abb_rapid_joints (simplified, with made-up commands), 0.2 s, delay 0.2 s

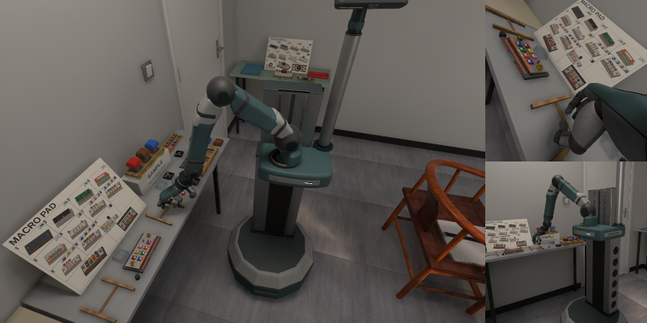R joints 69 43 122 -24 2, 256 -475 791, 4 -4 -100, 33 -94 5, 8, tips 17 31 107, 18 63 107, 6 43 74. Torso joints 617. Base. Camera 909 -45 1691, -75 -12 -65, -17 99 1
MoveAbsJ [69.4,42.7,121.7,-24.3,1.9], v10, fine, tool0;
g_MoveTo 7.5;
Set_thumb [17.4,30.5,106.7];
Set_index [17.9,62.9,107.5];
Set_middle [6.4,43.1,73.7];
Set_torso [616.8];
Set_base [0.0,0.0,0.0];

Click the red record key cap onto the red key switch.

MoveAbsJ [69.2,42.8,121.6,-24.3,1.9], v300, fine, tool0;
g_MoveTo 7.9;
Set_thumb [17.4,30.2,106.1];
Set_middle [6.4,43.2,73.9];
Set_base [-101.9,-0.1,0.1];
